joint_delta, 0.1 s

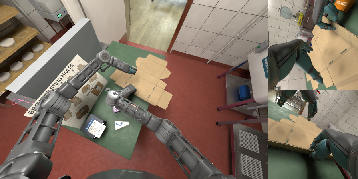R joints 32 -9 -64 77 -28 -110 98, 501 54 908, 24 -15 -96, 67 -69 27, 0, tips 14 34 123, 23 44 122, 3 51 125, -13 55 121. L joints 57 30 -59 69 100 -61 -105, 647 89 975, 47 -26 -84, 42 91 -4, 96, tips 15 12 123, 21 -105 125, 4 -106 126, -13 -107 122. Torso joints 426. Base. Head 5 66. Camera 220 5 1567, 41 3 -91, 8 -100 0

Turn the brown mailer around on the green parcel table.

R498501502498501499503500t500498500i502502500m500502500r500502500 L500500500501500500501500t500500500i500499499m500500500r500500500 B500500500
